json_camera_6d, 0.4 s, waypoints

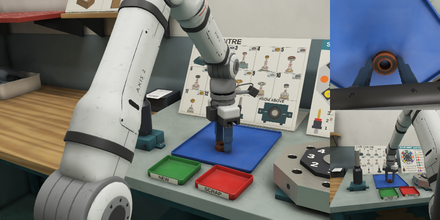R 166 94 1004, 6 94 32, 28 30 -91, 46. Base. Camera 446, -6 -94 -32
{"arm": {"position": [0.166, 0.094, 1.004], "rotation": [0.959, -0.144, 0.242, 0.275, 0.295, -0.915], "gripper": 0.046}, "base": [0.000, 0.000, 0.000]}

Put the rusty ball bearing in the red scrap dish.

{"arm": {"position": [0.163, 0.071, 0.984], "rotation": [0.959, -0.145, 0.242, 0.275, 0.296, -0.915], "gripper": 0.036}, "base": [0.000, 0.000, 0.000]}
